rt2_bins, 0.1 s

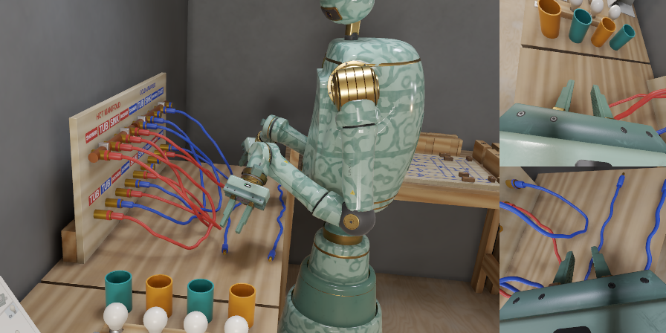R 333 -200 921, 45 -48 -75, -84 -51 -17, 32. L 320 309 920, 30 64 -71, 95 -24 19, 32. Base. Camera 193 1431 1460, 8 -94 -32, -99 -10 6

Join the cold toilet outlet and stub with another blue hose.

0 112 118 120 135 128 112 173 113 139 120 119 130 137 180 128 128 128
